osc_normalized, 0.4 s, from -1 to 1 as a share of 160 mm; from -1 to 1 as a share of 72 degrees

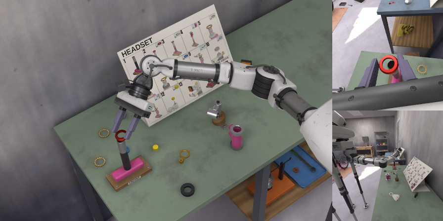R 753 387 227, -27 74 -62, 94 34 0, 40. Base. Camera -180 723 1398, 59 -31 -75, -56 -83 -9

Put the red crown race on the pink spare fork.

[0.002, 0.030, -0.031, -0.002, 0.003, 0.007, 0.46, 0.000, 0.000, 0.000]
